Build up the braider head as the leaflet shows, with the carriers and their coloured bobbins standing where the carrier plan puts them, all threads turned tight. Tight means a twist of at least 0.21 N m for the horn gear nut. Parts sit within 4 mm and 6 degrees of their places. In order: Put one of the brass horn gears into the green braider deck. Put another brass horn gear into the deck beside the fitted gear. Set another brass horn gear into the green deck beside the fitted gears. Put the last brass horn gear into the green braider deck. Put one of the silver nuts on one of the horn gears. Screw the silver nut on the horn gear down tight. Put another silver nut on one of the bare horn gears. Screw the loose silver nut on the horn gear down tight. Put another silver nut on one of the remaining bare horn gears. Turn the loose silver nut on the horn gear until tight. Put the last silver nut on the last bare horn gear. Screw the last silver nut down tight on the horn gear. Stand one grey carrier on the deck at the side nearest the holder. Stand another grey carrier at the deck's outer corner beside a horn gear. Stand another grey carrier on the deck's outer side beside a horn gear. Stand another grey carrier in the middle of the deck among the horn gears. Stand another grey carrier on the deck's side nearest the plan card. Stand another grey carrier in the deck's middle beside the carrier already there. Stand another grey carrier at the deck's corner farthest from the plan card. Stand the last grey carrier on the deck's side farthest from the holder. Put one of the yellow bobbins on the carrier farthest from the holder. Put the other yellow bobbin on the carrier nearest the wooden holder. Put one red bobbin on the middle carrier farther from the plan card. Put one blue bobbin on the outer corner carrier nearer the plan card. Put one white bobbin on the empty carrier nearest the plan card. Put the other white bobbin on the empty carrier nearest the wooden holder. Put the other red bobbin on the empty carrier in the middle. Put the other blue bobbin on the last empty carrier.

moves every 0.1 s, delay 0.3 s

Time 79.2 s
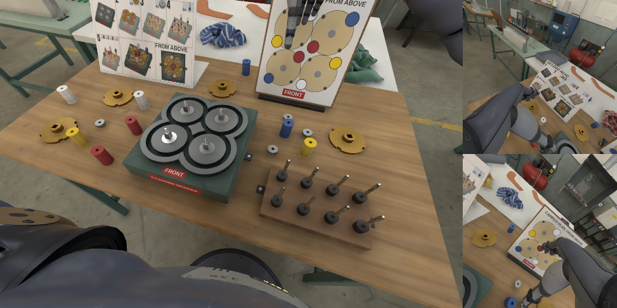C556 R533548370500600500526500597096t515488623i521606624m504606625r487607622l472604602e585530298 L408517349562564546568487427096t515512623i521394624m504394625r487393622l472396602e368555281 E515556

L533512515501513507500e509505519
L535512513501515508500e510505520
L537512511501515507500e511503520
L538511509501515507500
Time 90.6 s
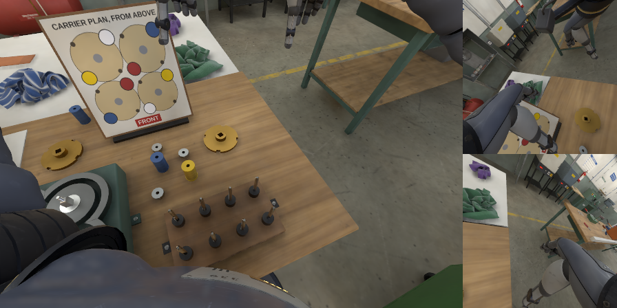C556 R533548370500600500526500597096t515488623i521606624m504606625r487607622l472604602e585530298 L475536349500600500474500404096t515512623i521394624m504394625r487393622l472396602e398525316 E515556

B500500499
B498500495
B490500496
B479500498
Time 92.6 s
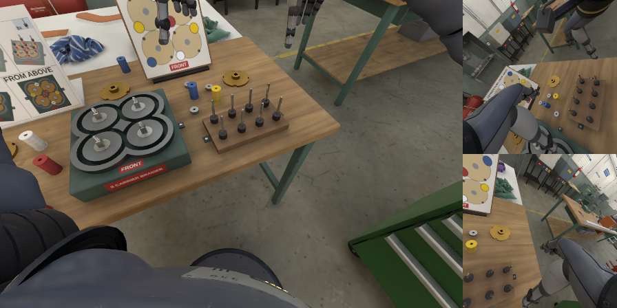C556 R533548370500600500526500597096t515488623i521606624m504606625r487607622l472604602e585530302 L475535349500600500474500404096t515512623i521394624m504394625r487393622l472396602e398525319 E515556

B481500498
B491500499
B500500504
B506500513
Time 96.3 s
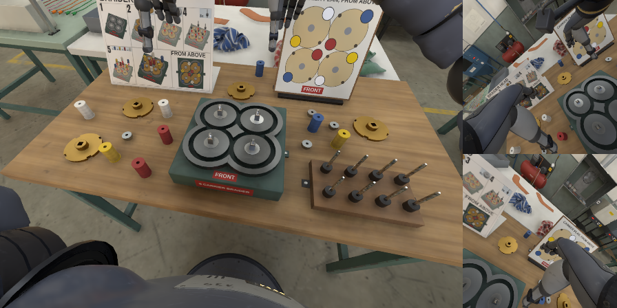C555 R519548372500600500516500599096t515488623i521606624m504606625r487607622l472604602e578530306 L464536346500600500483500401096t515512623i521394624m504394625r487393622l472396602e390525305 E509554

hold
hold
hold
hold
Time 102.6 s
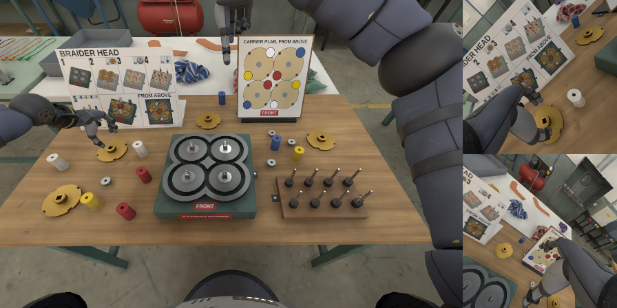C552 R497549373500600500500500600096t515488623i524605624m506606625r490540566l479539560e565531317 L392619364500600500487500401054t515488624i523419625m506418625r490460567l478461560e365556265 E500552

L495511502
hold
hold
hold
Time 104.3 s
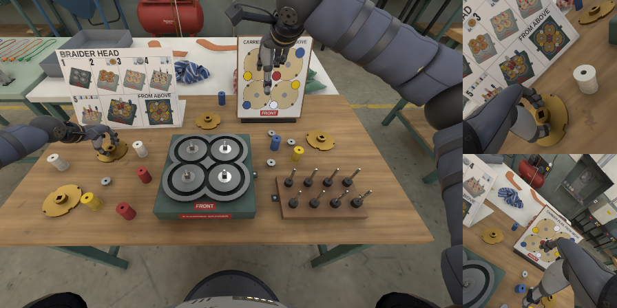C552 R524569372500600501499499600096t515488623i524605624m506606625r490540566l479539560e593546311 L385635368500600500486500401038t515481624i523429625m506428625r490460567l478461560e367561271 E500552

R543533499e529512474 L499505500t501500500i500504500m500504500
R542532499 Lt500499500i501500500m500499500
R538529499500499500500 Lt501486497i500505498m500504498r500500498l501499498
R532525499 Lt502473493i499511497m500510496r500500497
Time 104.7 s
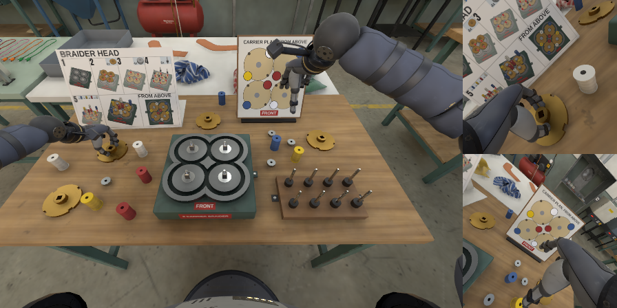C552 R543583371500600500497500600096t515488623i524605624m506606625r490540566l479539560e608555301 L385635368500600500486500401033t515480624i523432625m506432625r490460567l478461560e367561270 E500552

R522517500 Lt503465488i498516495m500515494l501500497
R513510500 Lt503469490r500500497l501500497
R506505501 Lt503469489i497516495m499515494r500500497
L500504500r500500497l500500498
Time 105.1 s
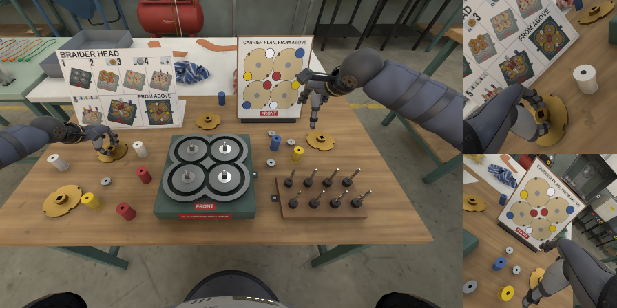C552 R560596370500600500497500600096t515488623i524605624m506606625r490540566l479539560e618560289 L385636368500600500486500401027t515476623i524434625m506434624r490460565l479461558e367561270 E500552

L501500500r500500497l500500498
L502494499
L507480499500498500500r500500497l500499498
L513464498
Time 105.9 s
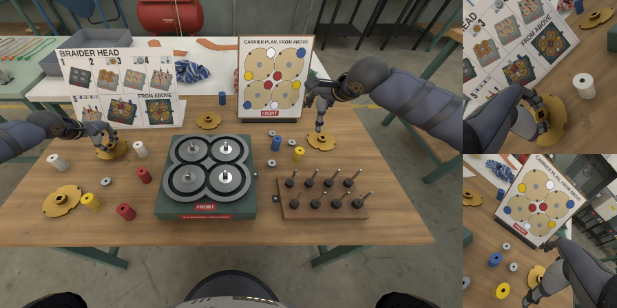C552 R564599370500600500497500600096t515488623i524605624m506606625r490540566l479539560e621560286 L389629367500600500488500401025t515475624i523435625m505435624r490460559l479460553e367559268 E500552

R500500499 L535463495500496500500t503469489r499499499l500499499
L542473494500497500500e504492512
L549485492500497500500
L553492491500496500500t502469489r500498499
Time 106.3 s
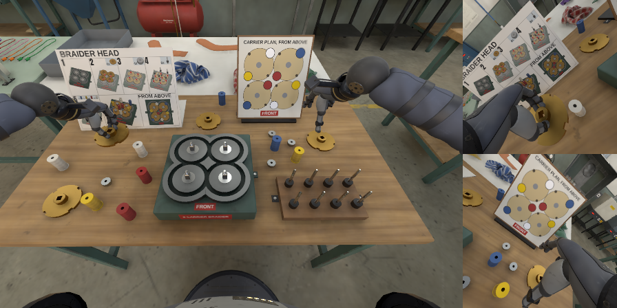C552 R564599370500600500497500600096t515488623i524605624m506606625r490540566l479539560e621560286 L400608365500600500494500400025t516475624i523435625m505435625r490459557l478459551e366555267 E500552

L555497491500496500500
L555498491500496500500
L556498491500496500500e520500533
Re500496501 L556499491500496500500
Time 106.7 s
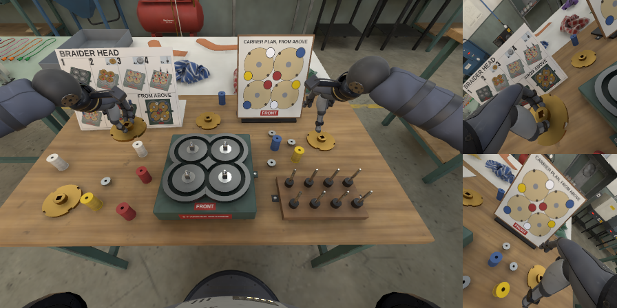C552 R564599370500600500497500600096t515488623i524605624m506606625r490540566l479539560e621560286 L420601362500600500500500400025t516475624i523434625m505435625r490458556l478458551e369553274 E500552

L554501491499496500500
L552504491499497500500
L545507492500497500500
L535507494
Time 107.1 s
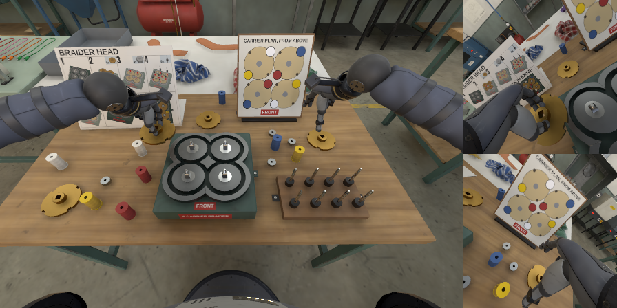C552 R564598369500600500497500600096t515488623i524605624m506606625r490540566l479539560e621559286 L444601358500600501506501400025t515475624i523434625m505435625r490457556l478458551e378553288 E500552

L522506496500499500500
L511503497500499500500
hold
Lt501470489
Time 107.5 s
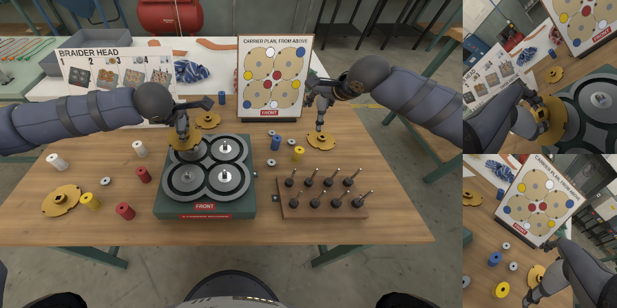C552 R564599370500600500497500600096t515488623i524605624m506606625r490540566l479539560e621559286 L464604355500600500510500401025t515475624i523434625m505435625r490457556l478458551e390556301 E500552

hold
hold
hold
hold
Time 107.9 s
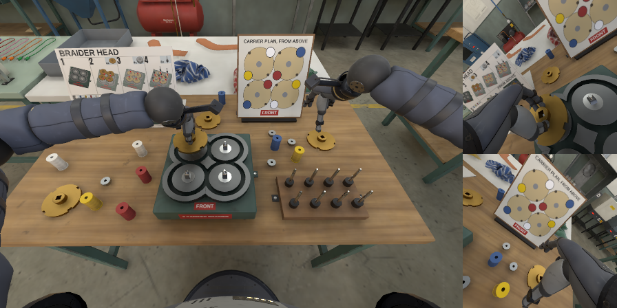C552 R564599370500600500497500600096t515488623i524605624m506606625r490540566l479539560e621559286 L467606355500600500511500401025t515475624i523434625m505435625r490457556l478458551e393557303 E500552

R500499499
hold
L501497499
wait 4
L500498499500501500500
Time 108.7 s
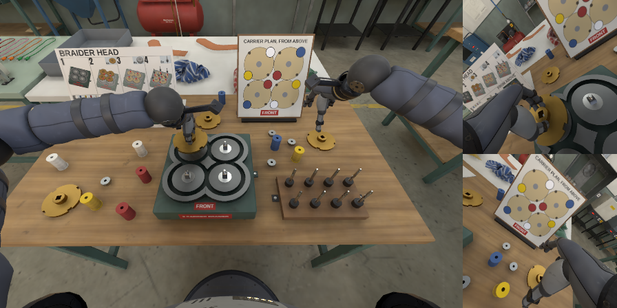C552 R564598370500600500497500600096t515488623i524605624m506606625r490540566l479539560e621559286 L467606354500600500511500401025t515474624i523435625m505435625r490457556l478458551e393557303 E500552

L499500498
L499503498501502499500
L500506498
L500508499500500500500
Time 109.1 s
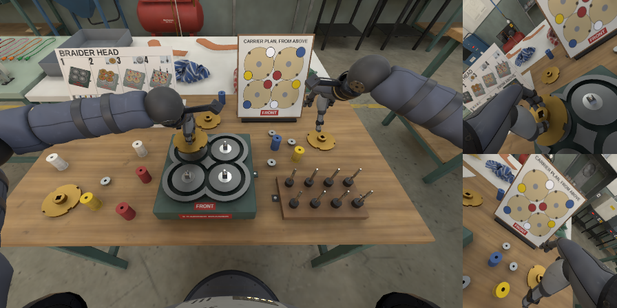C552 R564598370500600500497500600096t515488623i524605624m506606625r490540566l479539560e621559286 L467606354500600500510500401025t515474624i523435625m505435625r490457556l478458551e393557303 E500552

L501508500
L501507500
L500508499
L500508499
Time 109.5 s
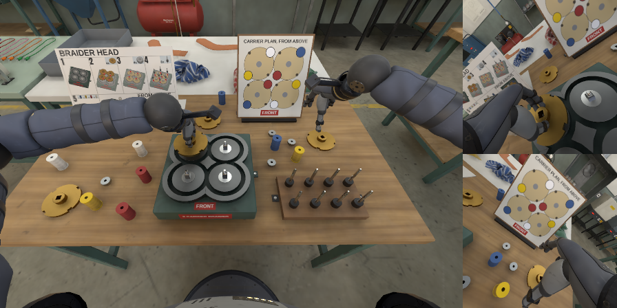C552 R564598370500600500497500600096t515488623i524605624m506606625r490540566l479539560e621559286 L467609354501600501509501400025t515474624i523435625m505435625r490457556l478458551e392559302 E500552

L500506499
L500503499
L500500499
hold
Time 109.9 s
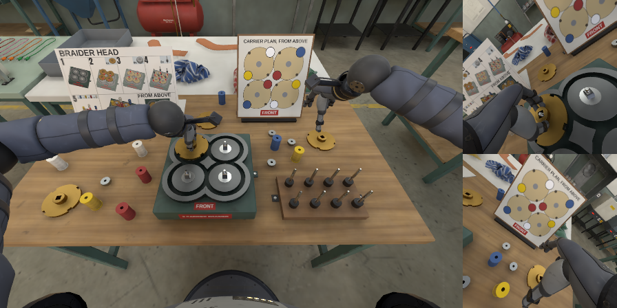C552 R564598370500600500497500600096t515488623i524605624m506606625r490540566l479539560e621559286 L467614354501600500509500400025t514474624i523435625m505435625r490457556l478458551e392561302 E500552

hold
R503503500500498500500t500508501i500489501m500492500 L500500500t500484496i499508498m501508497
R508509502500497500500t500512501i500485501m500488500 Lt500501500i500501500m500501500
R515517506500495500500t500512501i500486500m500488500 Lt500501500i500498500m500498500
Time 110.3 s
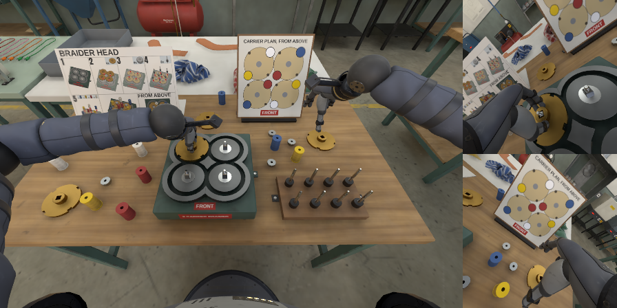C552 R564598370500600500497500600096t515488623i524605624m506606625r490540566l479539560e621559286 L467615354501600501509500400025t514474624i523434625m505434625r490457556l478458551e392562302 E500552

R522525510500492500500t500512500i500489500m500488500 Lt500502500i500497500m499497500
R527532512500489500500t500513500i500495500m500488500 L500499499t500503500i500496500m500496500
R530535513500488500500t500511500i500494500m500489500 L500496500t500507500i500492500m500492500r500501502l500501501
R531536513501488500500t500505500i500495500m500495500 L502490502t500511500i500488500m501488500r500504503l501503503e503493503
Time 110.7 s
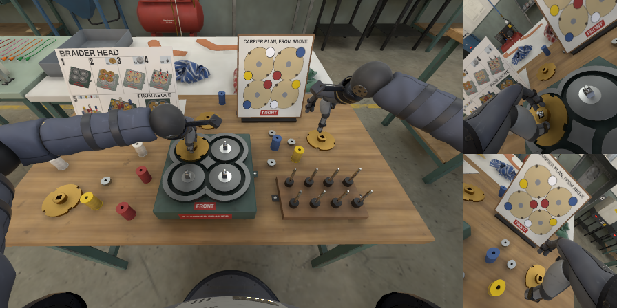C552 R569604372500600500490500600077t515500624i524590625m506594625r490540566l479539560e622560285 L467615354501600501509501400029t514477624i524433625m505433625r490457556l478458551e392562302 E500552

R529536513501488500500i500499500m501500500 L506486505r500501505l500501504e506490506
R524532511501490500500t500509499i500496500m500496499r500500499l500500499 L514485512500499500500t501505500r500501504l500501503
R519526508500492500500t500502500i500499500m500498500r500499500 L522486519r500500507l501501506
R511517505500495500500t500509499i500494499m500494499r500500499 L529490526500498500500i500499500
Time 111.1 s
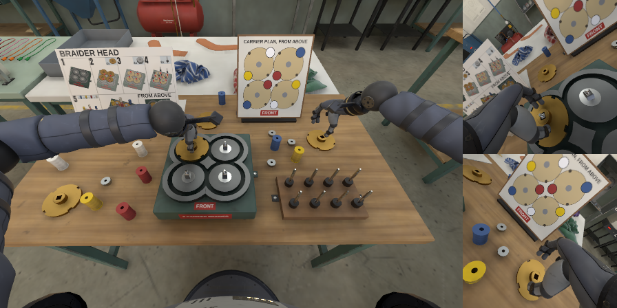C552 R583622378500600500470500595057t515511624i524582625m506583625r490540566l479539560e622566282 L468612355501600501509501400051t514487624i524421625m506421625r490460559l478460553e393560303 E500552

R505509502t500497500i500501500m500500501r500500501 L532495532500497500500
R501503501i500501500m500501500 L526501535500498500500
Rl500500501 L516507537500498500500r500500501e530499513
Rm500501500 L503515540500497500500
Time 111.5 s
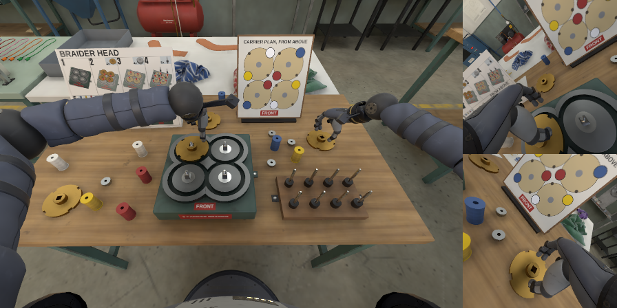C552 R589630380500600500463500593047t515517624i524579625m506580625r490540565l479539559e621569283 L478608364501600500512500401054t515488624i524419625m506419625r490460565l479461559e402559309 E500552

L492520542501497500500
R500500499 L487525542501498500500
L485525542501498500500
L485526542501497500500
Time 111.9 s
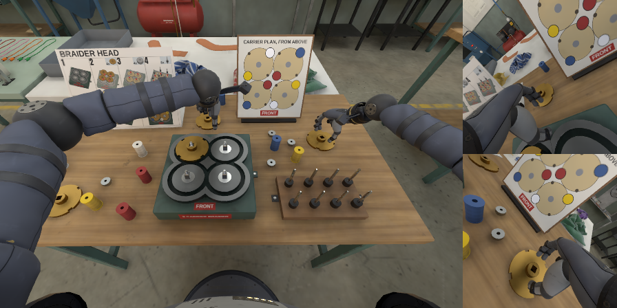C552 R589631381500600500463500593053t515513624i524581625m506581625r490540567l478539560e620569284 L483612381500600499516499401054t515488624i524419625m506419625r490460566l479461559e416559315 E500552

L485525540501497500500
L487523533501498500500
L490519526
L494514516501499500500
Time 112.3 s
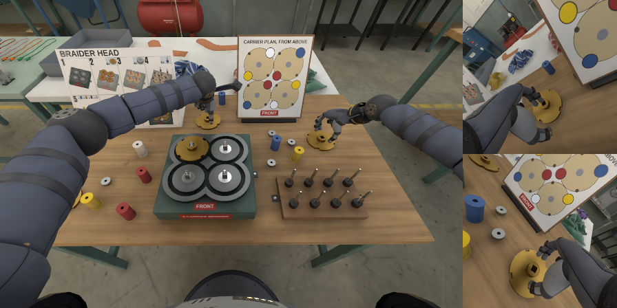C552 R589631380500600500463500593053t515513624i524581625m506581625r490540567l478539560e621569283 L478623400500600499519499402054t515488624i524419625m506419625r490460566l479461559e425565317 E500552

L496508507
L498504502
hold
hold
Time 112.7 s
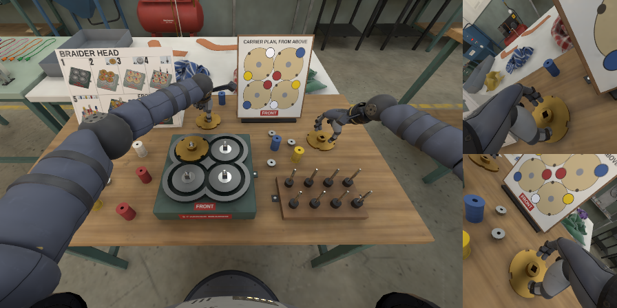C552 R589631380500600500463500593053t515513624i524581625m506581625r490540567l478539560e621569283 L474630409500600499521499402054t515488624i524419625m506419625r490460566l479461559e436568318 E500552

hold
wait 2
L499500501
hold
hold
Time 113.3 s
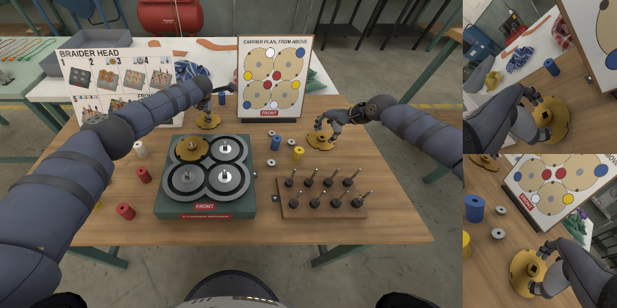C552 R589631380500600500463500593053t515513624i524581625m506581625r490540567l478539560e621569283 L474631410500600500521500402054t515488624i524419625m506419625r490460566l479461559e437569318 E500552

hold
L500503499t500494500i500505500m501505500
L500506499
L500509500i500505500
L500511500t500496500i500505500m500505500
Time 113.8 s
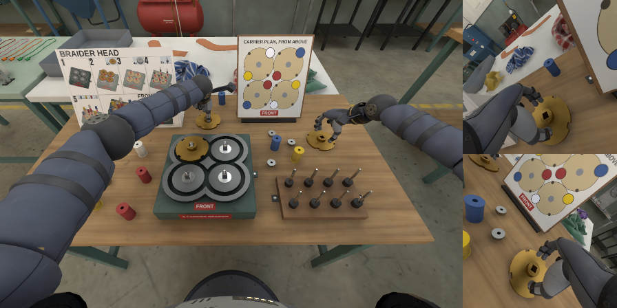C552 R589631380500600500463500593053t515513624i524581625m506581625r490540567l478539560e621569283 L474631410500600500521500402053t515487624i524420625m506420625r490460566l479461559e437569318 E500552

L501510500t500496500i500505500m500505500
L500507500i500505500
L500505499t500496500i500505500m500505500
L499505499500500500500t500496500i500505500m500505500
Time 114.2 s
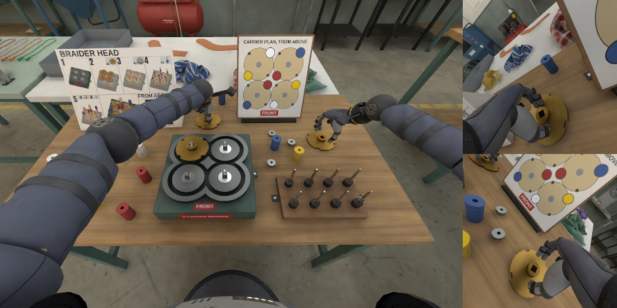C552 R589631380500600500463500593053t515513624i524581625m506581625r490540567l478539560e621569283 L474635410500600500521500402041t515482624i524426625m507426625r490460566l479461559e438571317 E500552

Lt500496500i500506500
Lt500495500i500505500m499500500
Li500503500m500499500
Lt500494500i500501500
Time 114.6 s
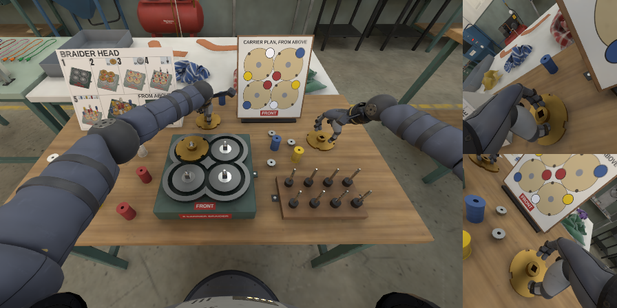C552 R589630381500600500463500593053t515513624i524581625m506581625r490540567l478539560e621569284 L474635410500600501521501402034t515480624i524431625m507431625r490460566l479461559e439572318 E500552

Lt500494500
Lt500494500
Lt500493500
L499506500t500492500
Lt500492499i500501499
Lt500491499
Lt500490499
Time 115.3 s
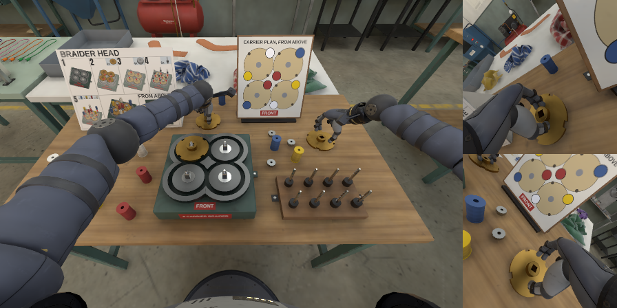C552 R589630381500600500463500593053t515513624i524581625m506581625r490540567l478539560e621569284 L474635410501600500521500402031t515476625i524432626m507430625r490460566l479461559e439571318 E500552

Lt501490497i499504499m500504499
L499502500t502477493i498511498m499510497r500500497l500499498e497497501
L500496497t504466486i498517495m499516494l500500497
L502484492501501501500t504465485i498519494m499518493r500500497l501500497
L505469485501502500500t504466486r500500497l501499498
L508456477500503500500i497519494r500500497l501499498
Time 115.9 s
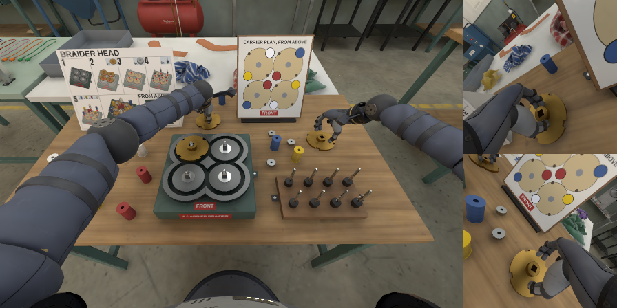C552 R589630381500600500463500593053t515513624i524581625m506581625r490540567l478539560e621569284 L474635410501600500521500402027t515472625i524431625m506430625r490460566l479461559e438571318 E500552

L510450472500503500500l500500498
L512450470500504500500r500500497l500500498e475476498
R500500500 L512453470500504500500e481476499
L513460466500504500500r500499497l500499498e484482498
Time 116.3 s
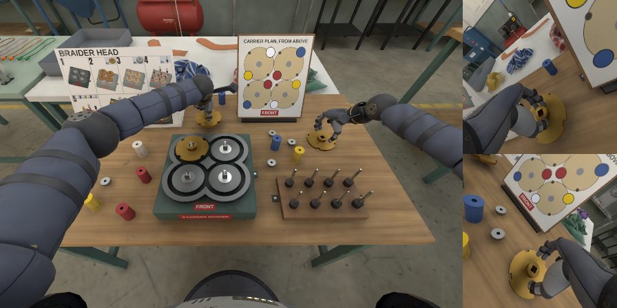C552 R589630380500600500463500593053t515513624i524581625m506581625r490540567l478539560e621569283 L476625403500600500518500402025t515471625i525433625m506430625r490460562l479460555e428566317 E500552

L514467462499504499500e485485497
L516479457499504500500e488489497
L517489454500504500500r499499498l500499499e491497497
L519499451499504500500e495502498
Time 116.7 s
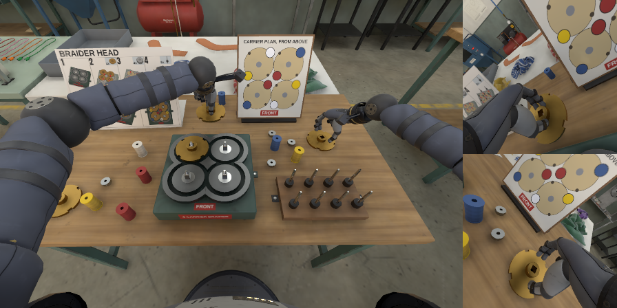C552 R589631380500600500463500593053t515513624i524581625m506581625r490540567l478539560e621569283 L481607389500600501513501401025t515471625i525433625m506431625r490460559l479460553e419558316 E500552

L518503452499503500500e498503499
L516506457499503500500e501505500
L513504467500502500500r500498499l500499499e503503501
L508503479500502500500e503501501
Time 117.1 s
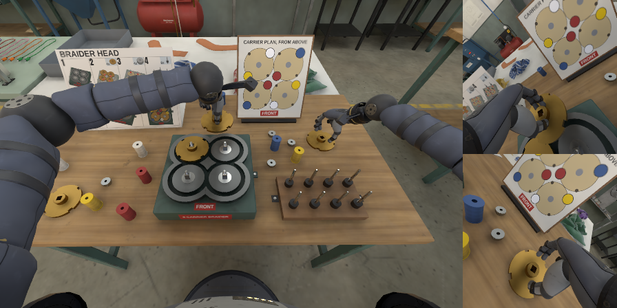C552 R589631380500600500463500593053t515513624i524581625m506581625r490540567l478539560e621569283 L489603370500600501507501400025t515471625i525433625m506431625r490458557l478459552e414556315 E500552

L504501489
L501500496
hold
hold
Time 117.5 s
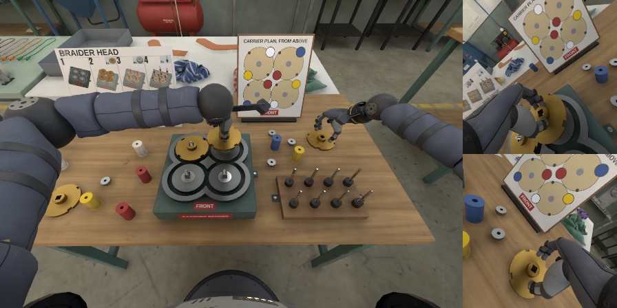C552 R589630380500600500463500593053t515513624i524581625m506581625r490540567l478539560e621569283 L494605355500600501503501400025t515471625i525433625m506431625r490457556l478458551e415557315 E500552

L501497499
hold
hold
hold
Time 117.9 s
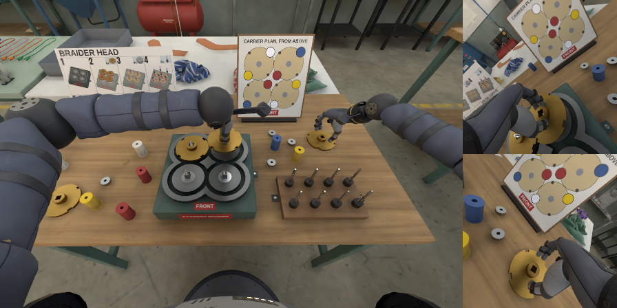C552 R589630380500600500463500593053t515513624i524581625m506581625r490540567l478539560e621569283 L494606354500600500503500400025t515471625i525433625m506431625r490457556l478458551e415558315 E500552

L500497499
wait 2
L500497499
L500497498
L500498497
L500500497501499500500
L500505498
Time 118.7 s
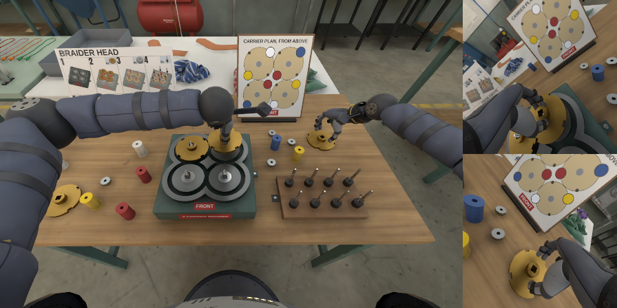C552 R589630380500600500463500593053t515513624i524581625m506581625r490540567l478539560e621569283 L494606354500600500503500400025t515471625i525433625m506431625r490457556l478458551e415558315 E500552

L500508498
L500508499
L500508499
L500509499
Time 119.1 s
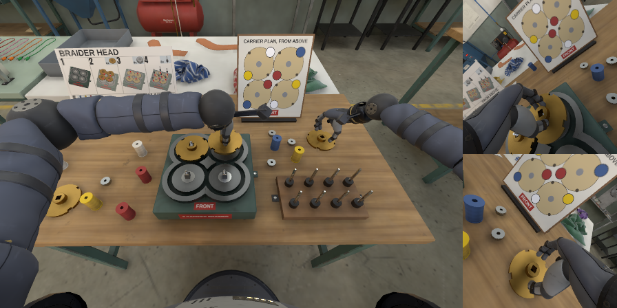C552 R589630380500600500463500593053t515513624i524581625m506581625r490540567l478539560e621569283 L495607353500600501504501400025t515471625i525433625m506431625r490457556l478458551e415559315 E500552

L500510499
L500508499
L500504499
L500500499
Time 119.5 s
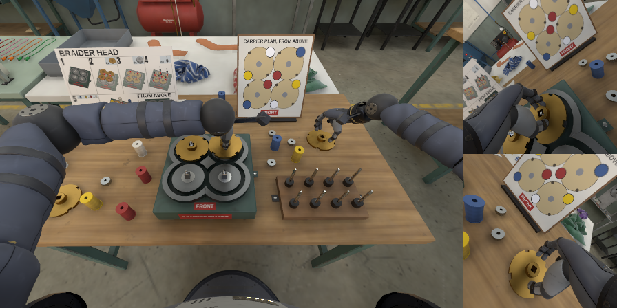C552 R589630380500600500463500593053t515513624i524581625m506581625r490540567l478539560e621569283 L495612353500600501504501400025t514471625i525433625m506431625r490457556l478458551e415561314 E500552

Lt505466486i496519494
hold
hold
R500502499t500505500i500495500m500495500 L500500499t503482495i498510497m500509497
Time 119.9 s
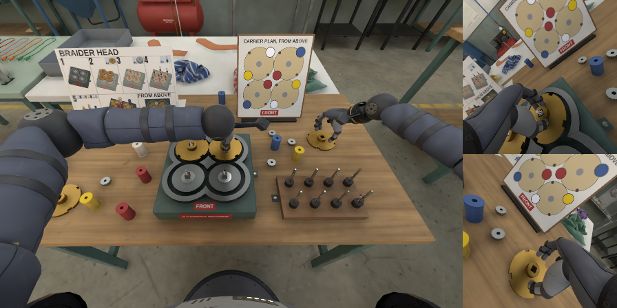C552 R589630380500600500463500593053t515513624i524581625m506581625r490540567l478539560e621569283 L495615353500600501504501400025t514471625i525433625m506431625r490457556l478458551e415563314 E500552

R500505500 Lt500499500i501500500m501500500
R500509500i500495500m500495500 Lt500501500i501499500m500499500
R500512500t500504500i500495500m500495500 Lt500503500i501498500m500498500
R500511500i500495500m500495500 L500498499t500503500i500497500m500497500
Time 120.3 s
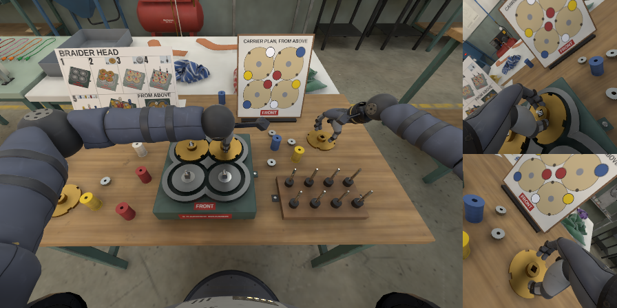C552 R589631380500600500463500593052t515513624i524581625m506581625r490540567l478539560e621569283 L495615353500600501504501400025t514471625i524432626m506431625r490457556l478458551e415563314 E500552

R501507500501500500500t500503500i500495500m500495500 L499495499t500510499i499493499m500493499r500501502l500501501
R501504499t500503500i500495500m500495500 L496489499500498500500t500514499i499487499m500485499r500504504l501503503
Ri500495500m500495500 L490485498500496500500i499491500m500489500r500501505l501502506e494490499
Rt500503500i500495500m500495500 L481485495500492500500t501507500m500496500r500501503l501501504e489488497
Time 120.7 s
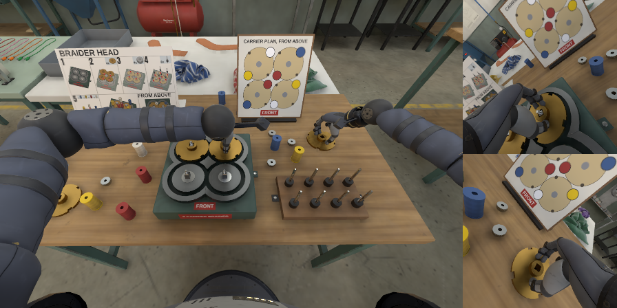C552 R589635381500600500463500593038t515519624i524573625m506573625r490540567l478539560e620571284 L495615353500600501504501400032t514475625i525429626m506427626r490457556l478458551e415563314 E500552

Rt500504500i500495500m500495500 L472486492499489500500t501502500m500503500r500500506l500500502
Ri500501500m500495500 L463489490499485500500l500500502
Rt499505500i500501500m500501500 L458492489500482501500r500501505
Rt500505500m500501500 L456494488500482501500r500500502
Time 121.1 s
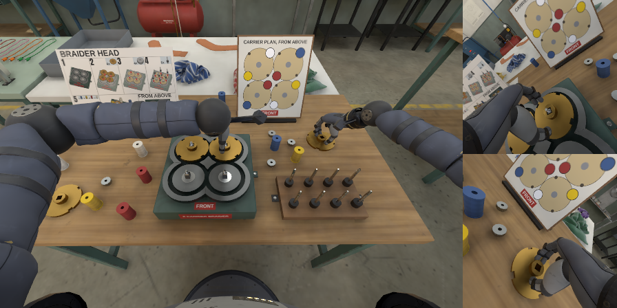C552 R589636381500600501463499593033t516520624i524569625m506568625r490540567l478539560e620572284 L490610352500600501511501401056t514487624i524418625m506415625r490459560l479460555e412560314 E500552

L455494487499482500500l500500502e472496484
Rt500505500 L455494488499481500500e472495483
Rt500505500 L455494488499481501500e474489483
Rt500506500 L456495488499482501500e474477482
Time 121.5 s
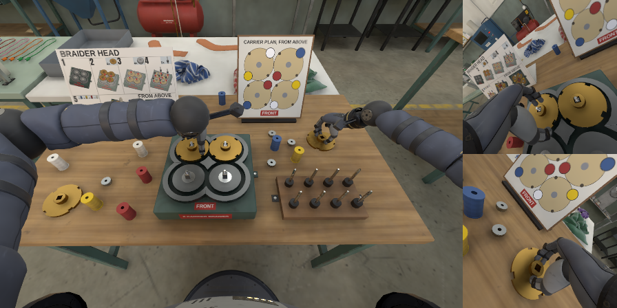C552 R589635381500600501463499593030t515523624i524569626m506567626r490540567l478539560e620572284 L472606347500600501535501406054t515488624i524419626m506419625r490460566l478460557e401559309 E500552

L456495488500482501500l501501501e474475480
Rt500507498i499496499m500496498r500500499e500501499 L455495488500481500500e476478477
R500504500t501520494i499490497m500490496r500500497l501501498 L455497488499481500500e475488475
R498501499t502531489i498484496m500484494 L455499488499482500500e477497473
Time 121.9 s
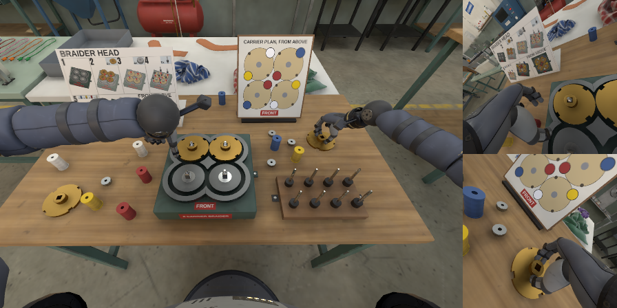C552 R589635381500600500463500593030t515524625i524569626m506568626r490540567l478539560e620572284 L453603341500600501560501420054t515488624i524419626m506419625r490460566l478460559e389553301 E500552

R496495497t503534487i498482495m499483493r500500497l501500497 L455501488499482500500e479499472
R489485493500501500500r500500497l501500497 L455503487499481501500
R481474490500502500500r500500497 L456506487500481501500
R472464486501502500500r500500497l500500498e507483495 L457511486500482500500
